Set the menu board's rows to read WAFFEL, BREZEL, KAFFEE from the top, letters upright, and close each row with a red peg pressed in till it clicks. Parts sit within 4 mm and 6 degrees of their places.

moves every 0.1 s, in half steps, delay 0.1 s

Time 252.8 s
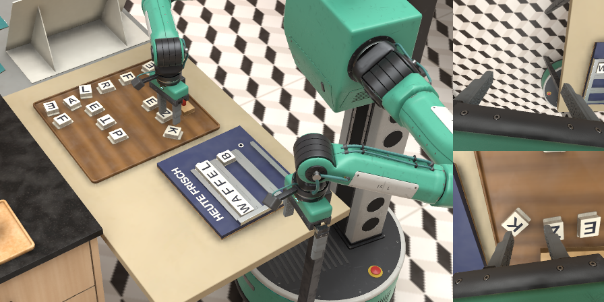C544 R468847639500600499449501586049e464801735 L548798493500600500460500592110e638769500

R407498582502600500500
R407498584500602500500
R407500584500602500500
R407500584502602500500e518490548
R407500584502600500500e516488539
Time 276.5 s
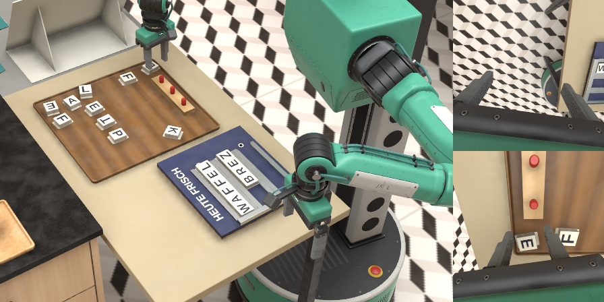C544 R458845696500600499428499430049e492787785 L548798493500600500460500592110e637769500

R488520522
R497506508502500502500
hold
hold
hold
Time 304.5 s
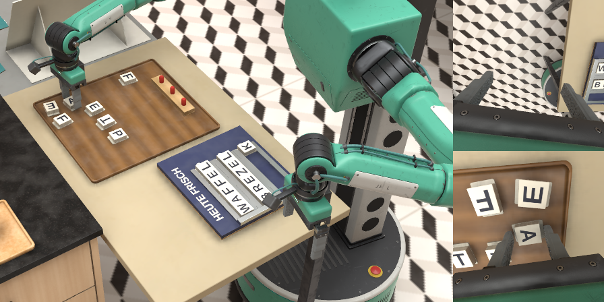C544 R403855658501600499435501576049e463799730 L548799493500600500460500592110e638769500

R502498502
R502498502500500502479
hold
R500498502500500500500
hold
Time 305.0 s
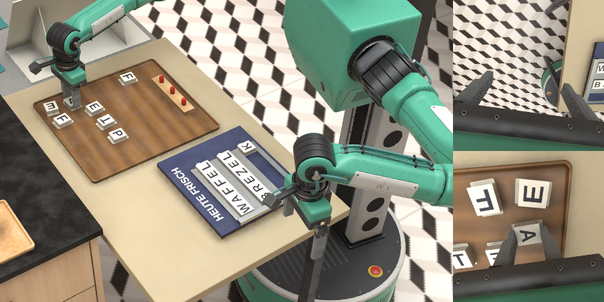C544 R403855658500600499435501576037e463799731 L548798493500600500460500592110e638769500

hold
hold
R502474502
R506450501
R519446497500494500500
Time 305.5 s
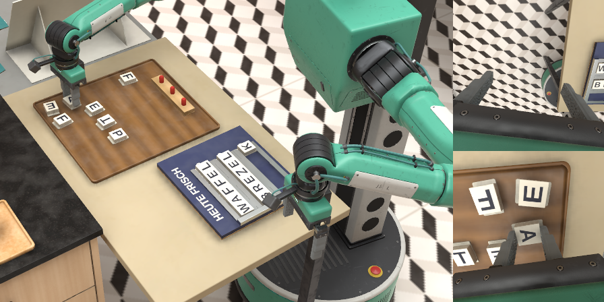C544 R403850657500600499435501576037e462797731 L548799493500600500460500592110e638769500

R540464491500486500500
R577478478500472500500
R609490468500460500500
R626496462500456498500
R628498461500454498500
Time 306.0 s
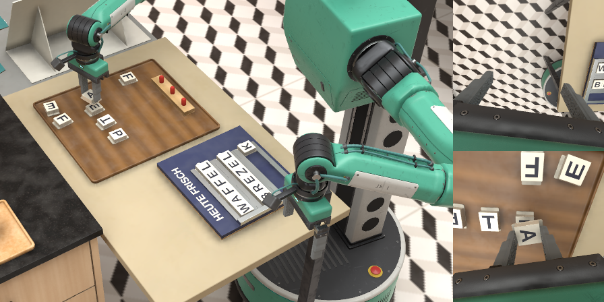C544 R425845651499600499417500556037e463796736 L548798493500600500460500592110e638769500

R628500463500454498500
R628500463498454498500
R630500463498452498500
R628498463500454498500e493504470
R628498461500454498500e491502460
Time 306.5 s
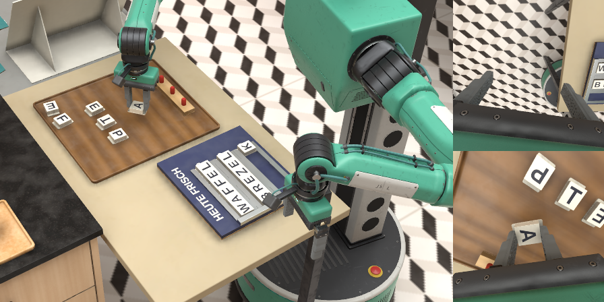C544 R458845640499600499401500517037e463798733 L548799493500600500460500592110e638769500

R626498460500454498500
R628500463500454500500
R628500463500454500500
R626498462498454498500
R628498463500454498500
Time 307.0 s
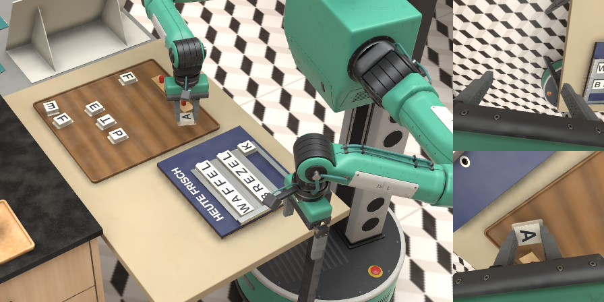C544 R495845628500600499404500471037e461801717 L548799493500600500460500592110e637769500

R628502463500454500500
R620504463500456500500
R591510475500466498500
R557514485498480498500
R525512496498492500500
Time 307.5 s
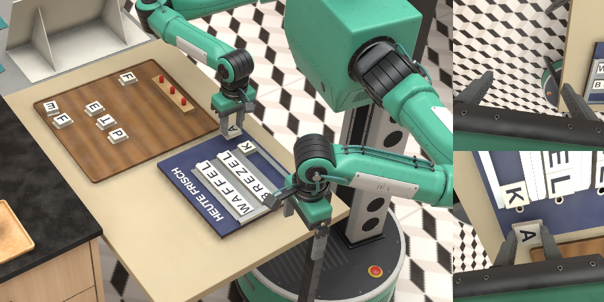C544 R518847621500600500417500444037e463804695 L548799493500600500460500592110e637769500

R508504501
hold
hold
R502510500500498500500
R504520499
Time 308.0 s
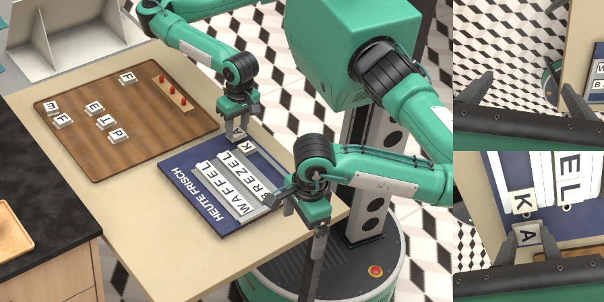C544 R519848621500600499418499443037e463805694 L548799493500600500460500592110e637769500

R505520495
R508512491
R513504484
R520500477
R523500469
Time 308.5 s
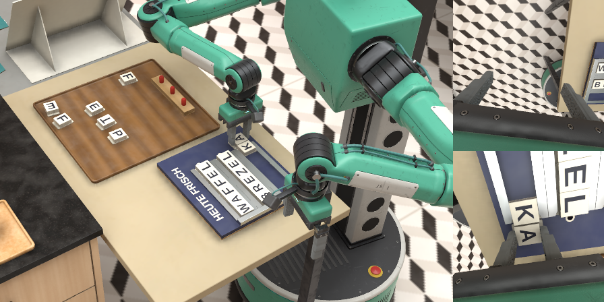C544 R522851617500600500418500443037e465807689 L548798493500600500460500592110e637769500

R526500466
R523500473
R515500484498500500512
R507500495
R502498500
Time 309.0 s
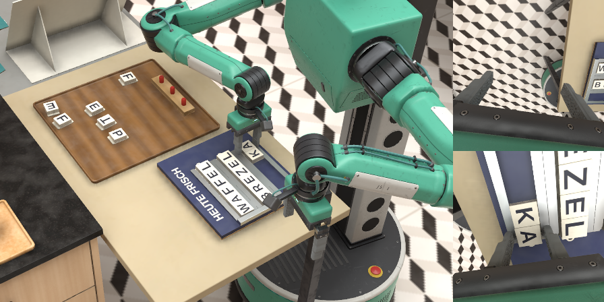C544 R526852610500600499418499443049e467808682 L548799493500600500460500592110e637769500

hold
hold
hold
R500472502
R497452504500502500500
R490458512500514500500e487460508
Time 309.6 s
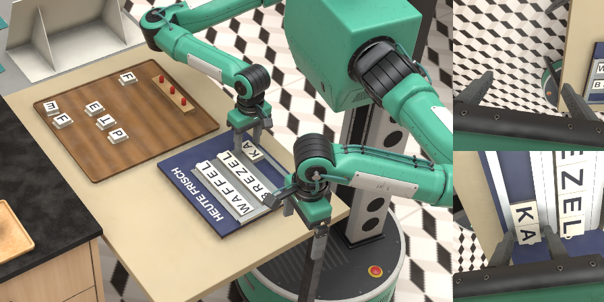C544 R526847610500600499418499443049e466805681 L548798493500600500460500592110e637769500

R473482528502530500500e481458531
R444492554500560498500e475470577
R421498574500586498500e477496614
R409498584500598500500
R406500586500602500500
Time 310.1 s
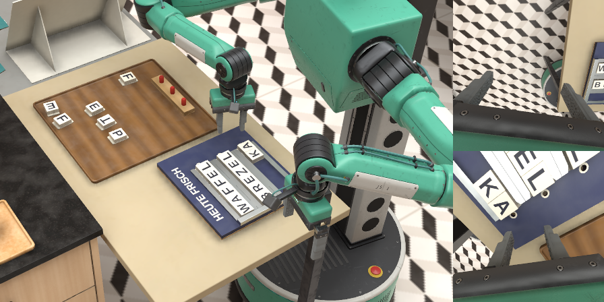C544 R510844625500600499400500499049e461800704 L548798493500600500460500592110e637769500

R409498584500602500500
R411498582502600500500
R409500582502598500500
R407500584502600500500
R407500584500600500500
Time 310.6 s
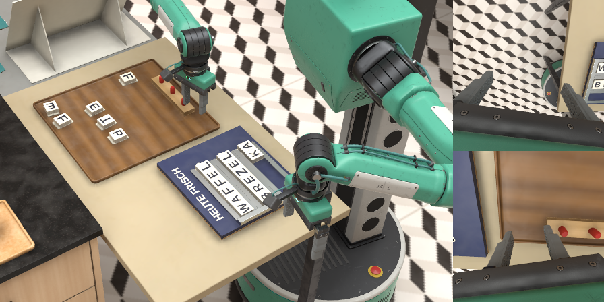C544 R485844647500600499440501580049e465800737 L548799493500600500460500592110e638769500

R409500584500600500500e532482597
R407498584502602500500e534482589
R409498582502600500500e535488579
R407500584500600500500e537488571
R409500584500600500500
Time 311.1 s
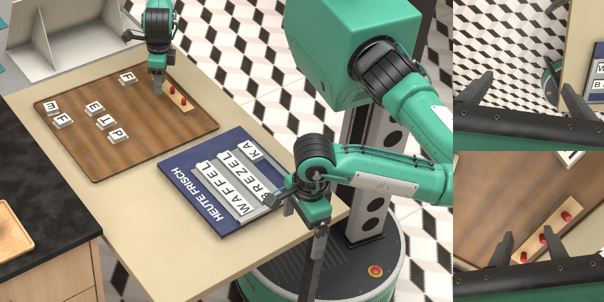C544 R460844668500600499528501596049e474796761 L548799493500600500460500592110e638769500

R407500584502600500500
R411506580502596500500
R433518562500574500500
R459526540500546500500
R483518517502520502500
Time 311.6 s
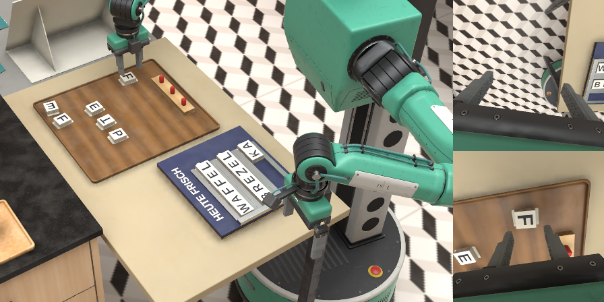C544 R441848686501600499585500553049e481795771 L548798493500600500460500592110e637769500

hold
R502500500500500500500
hold
hold
hold
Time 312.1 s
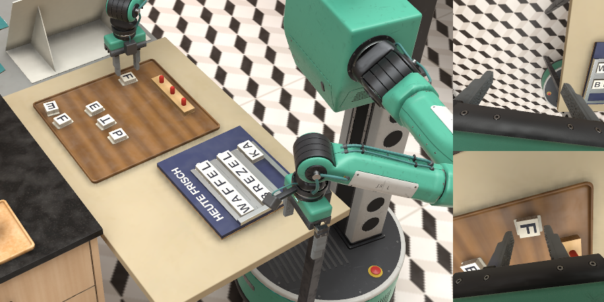C544 R440849687500600499587500550049e481796771 L548798493500600500460500592110e637769500

hold
R504498501
R504498499
hold
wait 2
R500516502
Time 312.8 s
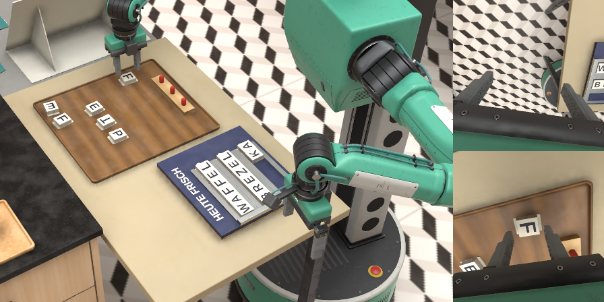C544 R440849686500600499586500550049e481796771 L548798493500600500460500592110e637769500

R500530500
R502532500
R502522500
R502512502
hold
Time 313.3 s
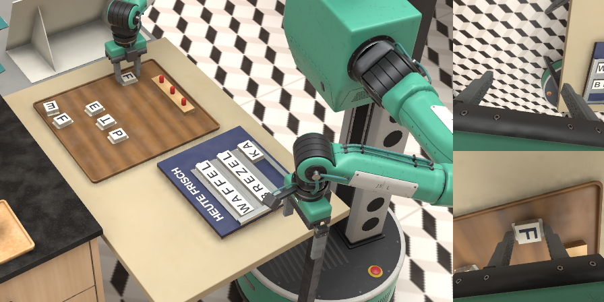C544 R440855686500600499586500550049e481798770 L548798493500600500460500592110e637769500

hold
R500498500500500502479
hold
R502498502500500500500
hold
